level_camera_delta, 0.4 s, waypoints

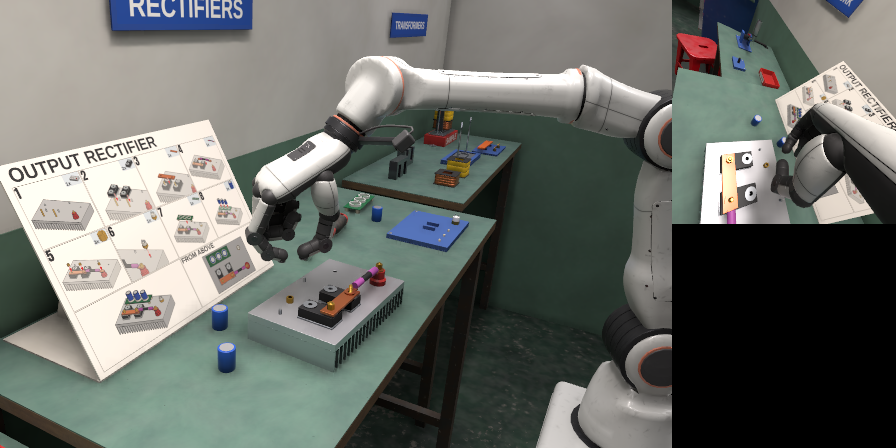R -46 362 779, -1 100 1, -93 -1 -38, 4, tips 24 48 154, 25 84 157, 8 62 105, -14 57 93, -30 56 84. Base. Camera 476, 2 36 93, 100 -6 0

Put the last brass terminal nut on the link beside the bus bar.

R495502501500470499499t500501500i500501500m500500500r500500501l500500500 B500500500
